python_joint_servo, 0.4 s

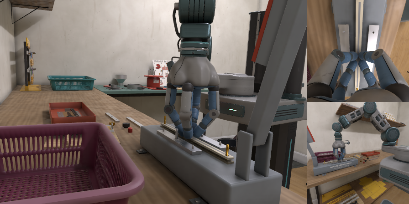R joints 26 -74 34 90 0 56 -80, 502 248 88, 0 0 -100, -61 80 0, 10, tips 0 -14 158, 16 0 159, 0 15 158, -15 0 158. Torso joints 533. Camera 871 664 230, -54 -83 -15, -84 54 3
arm.servo_j([0.454, -1.285, 0.599, 1.569, -0.002, 0.975, -1.389])
arm.gripper.move(0.010)
arm.move_thumb(0.000, -0.014, 0.158)
arm.move_index(0.016, 0.000, 0.159)
arm.move_middle(0.000, 0.015, 0.158)
arm.move_ring(-0.015, 0.000, 0.158)
torso.move(0.533)

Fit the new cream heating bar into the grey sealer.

arm.servo_j([0.455, -1.285, 0.605, 1.572, -0.002, 0.966, -1.389])
arm.gripper.move(0.000)
arm.move_thumb(0.000, -0.001, 0.151)
arm.move_index(-0.003, 0.000, 0.148)
arm.move_middle(0.000, -0.003, 0.148)
arm.move_ring(0.000, 0.000, 0.149)
